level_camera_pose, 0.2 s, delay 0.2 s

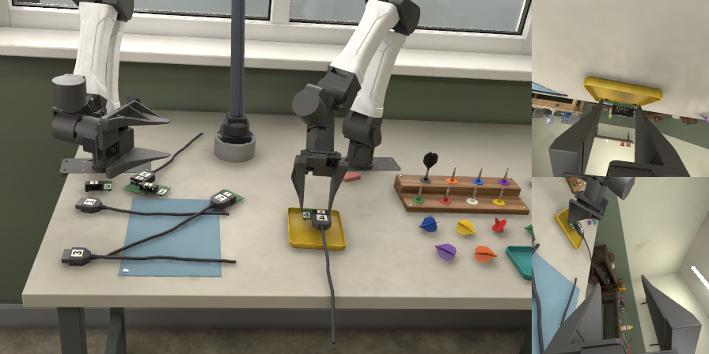R -148 516 1050, 94 -1 -35, -1 -100 1, 66. L 156 666 1090, 0 67 -74, 100 0 0, 54. Camera 1500, 4 49 87, 100 -8 0
R463629512594499465499400501066 L539667522500567426600500500054

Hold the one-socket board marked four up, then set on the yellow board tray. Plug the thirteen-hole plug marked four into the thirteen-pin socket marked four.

L539670522500566425600500500065
